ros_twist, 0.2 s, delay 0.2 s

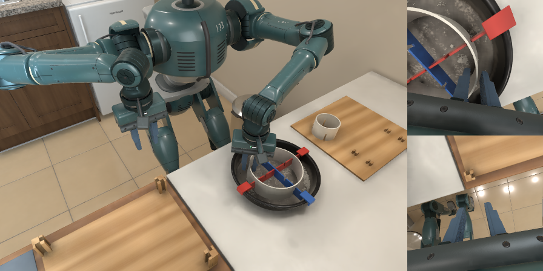R 339 -289 167, 0 1 -100, 0 -100 -1, 34. L 460 -40 45, 0 2 -100, -65 -76 -1, 18. Base. Camera 827 -411 663, -61 36 -70, 50 86 1

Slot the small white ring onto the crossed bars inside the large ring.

right_twist: {linear: {x: 0.000, y: 0.000, z: 0.000}, angular: {x: 0.00, y: 0.00, z: 0.00}}
right_gripper: {position: 0.034}
left_twist: {linear: {x: -0.006, y: 0.103, z: 0.114}, angular: {x: 0.00, y: 0.00, z: 0.21}}
left_gripper: {position: 0.018}
cmd_vel: {linear: {x: 0.000, y: 0.000}, angular: {z: 0.00}}
